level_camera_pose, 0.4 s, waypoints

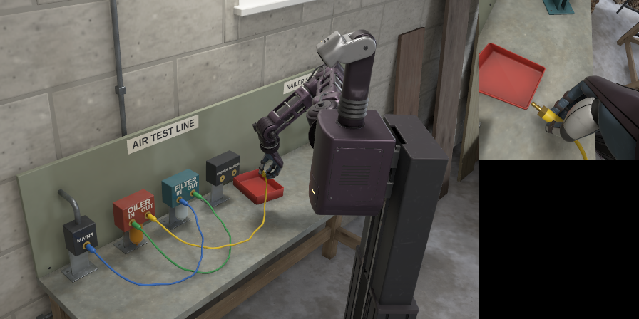R 118 928 1590, -44 90 2, 85 41 33, 11, tips 13 27 105, 17 50 107, 3 51 105, -11 45 103, -23 45 91. Base. Camera 1096, 2 48 88, 100 -3 0
R529732648456590502585541533011t500500500i500500500m500500500r500500500l500500500 B500500500

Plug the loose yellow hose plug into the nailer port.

R521736646445579473558559556000t502521492i499485495m500497498r500497499
